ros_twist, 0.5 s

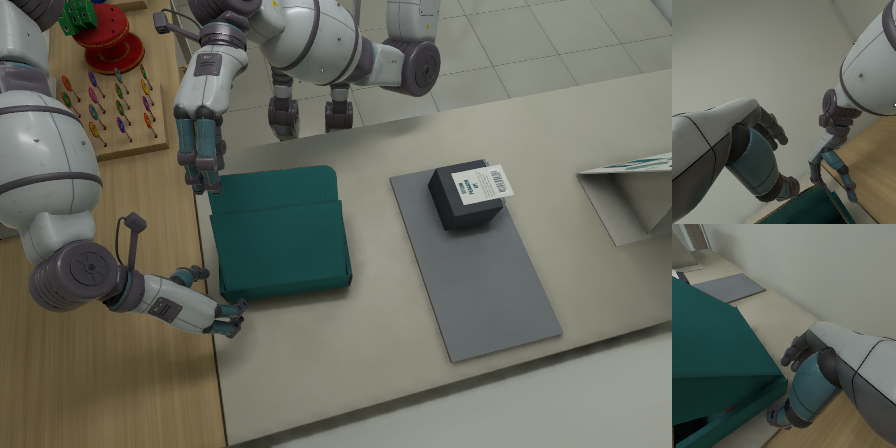R 800 -118 892, -43 19 -88, 62 77 -14, 72, tips 21 12 153, 30 104 155, 6 104 155. L 671 -101 1113, 57 2 -82, -82 -3 -58, 59, tips 21 -18 154, 30 -97 155, 6 -98 155. Base. Camera 977 75 1633, -40 2 -92, -4 100 4

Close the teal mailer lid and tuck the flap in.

right_twist: {linear: {x: -0.026, y: -0.002, z: -0.002}, angular: {x: 0.00, y: 0.00, z: 0.00}}
right_gripper: {position: 0.072}
right_thumb: {thumb_x: 0.000, thumb_y: 0.000, thumb_z: 0.000}
right_index: {index_x: 0.000, index_y: 0.000, index_z: 0.000}
right_middle: {middle_x: 0.000, middle_y: 0.000, middle_z: 0.000}
left_twist: {linear: {x: 0.009, y: 0.010, z: -0.028}, angular: {x: 0.00, y: 0.00, z: 0.00}}
left_gripper: {position: 0.059}
left_thumb: {thumb_x: 0.000, thumb_y: 0.000, thumb_z: 0.000}
left_index: {index_x: 0.000, index_y: 0.000, index_z: 0.000}
left_middle: {middle_x: 0.000, middle_y: 0.000, middle_z: 0.000}
cmd_vel: {linear: {x: 0.000, y: 0.000}, angular: {z: 0.000}}
